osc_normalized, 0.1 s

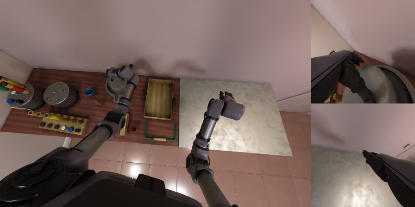R 504 -319 1088, 0 0 -100, 87 -49 0, 29, tips 55 104 74, 30 143 97, 5 154 102, -20 143 101, -44 120 89. L 582 435 1001, 4 24 -97, -17 -95 -25, 96, tips 15 16 120, 26 -105 124, 5 -107 125, -16 -107 122, -40 -102 103. Base. Camera 210 13 1722, 30 8 -95, 26 -97 0

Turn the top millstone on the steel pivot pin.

[0.000, 0.000, 0.000, 0.000, 0.000, 0.000, 0.39, 0.000, 0.000, 0.000, 0.000, 0.000, 0.000, 0.000, 0.000, 0.000, 0.000, 0.000, 0.000, 0.000, 0.000, 0.000, -0.029, -0.007, 0.002, 0.000, 0.000, 0.000, -1.00, 0.000, 0.000, 0.000, 0.000, 0.000, 0.000, 0.000, 0.000, 0.000, 0.000, 0.000, 0.000, 0.000, 0.000, 0.000, 0.000, 0.000, 0.000]
